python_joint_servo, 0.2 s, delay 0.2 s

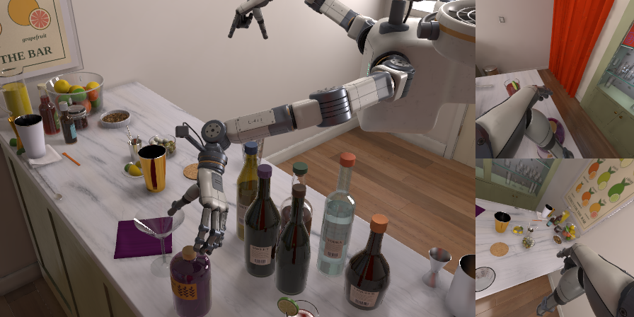R joints 110 53 -75 105 80 -94 51, 466 -185 417, 0 0 -100, 100 0 0, 72, tips 15 -12 123, 15 106 124, 6 44 75, -10 40 66, -22 39 59. L joints 96 52 -119 51 53 -73 154, 539 595 236, 53 40 -75, 60 -80 0, 96, tips 15 20 119, 21 -113 120, 4 -114 121, -12 -114 117, -28 -111 97. Torso joints 738. Camera 361 1308 870, 8 -84 -53, -100 -9 0
right.servo_j([1.915, 0.924, -1.311, 1.838, 1.402, -1.635, 0.886])
right.gripper.move(0.072)
right.move_thumb(0.015, -0.012, 0.123)
right.move_index(0.015, 0.106, 0.124)
right.move_middle(0.006, 0.044, 0.075)
right.move_ring(-0.010, 0.040, 0.066)
right.move_little(-0.022, 0.039, 0.059)
left.servo_j([1.677, 0.904, -2.085, 0.884, 0.928, -1.278, 2.686])
left.gripper.move(0.096)
left.move_thumb(0.015, 0.020, 0.119)
left.move_index(0.021, -0.113, 0.120)
left.move_middle(0.004, -0.114, 0.121)
left.move_ring(-0.012, -0.114, 0.117)
left.move_little(-0.028, -0.111, 0.097)
torso.move(0.738)

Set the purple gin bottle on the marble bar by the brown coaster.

right.move_middle(0.006, 0.043, 0.075)
right.move_ring(-0.010, 0.041, 0.066)
right.move_little(-0.021, 0.039, 0.059)
left.servo_j([1.558, 0.834, -2.060, 0.760, 0.951, -1.258, 2.745])
left.move_thumb(0.015, 0.017, 0.121)
left.move_index(0.021, -0.110, 0.122)
left.move_middle(0.004, -0.111, 0.123)
left.move_ring(-0.012, -0.111, 0.120)
left.move_little(-0.028, -0.109, 0.100)
